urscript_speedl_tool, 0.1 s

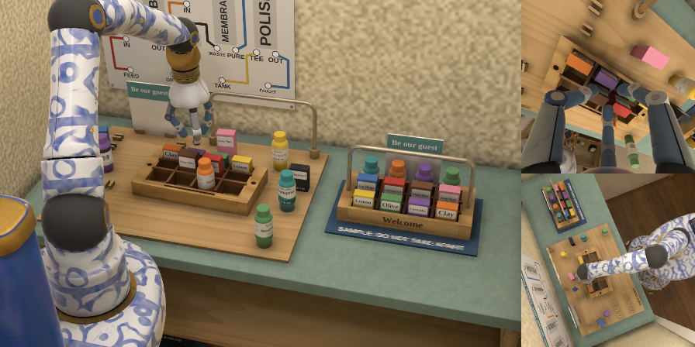R -184 960 1498, 3 100 4, 96 -1 -27, 33, tips 0 -25 146, 21 12 147, -21 13 146. Base. Camera 1091, -2 58 81, 100 3 0

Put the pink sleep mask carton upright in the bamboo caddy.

speedl(in_tool([0.149, 0.095, 0.026, 0.06, 0.34, -0.25]), a=5)
rq_move(195)
set_thumb([0.000, 0.000, 0.000])
set_index([0.000, 0.000, 0.000])
set_middle([0.000, 0.000, 0.000])
set_base([0.000, 0.000, 0.00])
